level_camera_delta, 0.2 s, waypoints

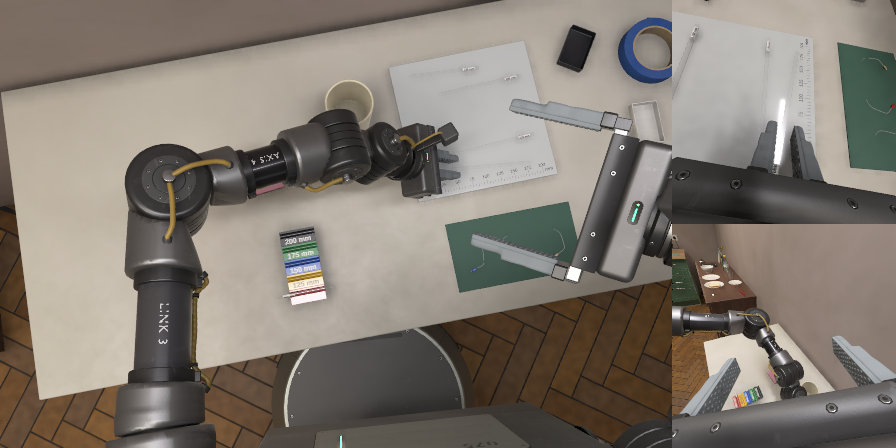R 146 523 105, -88 34 34, 24 -31 92, 110. L 191 1017 221, 68 73 6, 9 0 -100, 18. Camera 1886, -1 99 12, 100 1 0

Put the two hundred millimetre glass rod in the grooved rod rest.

R499500500 L500507500500500500500
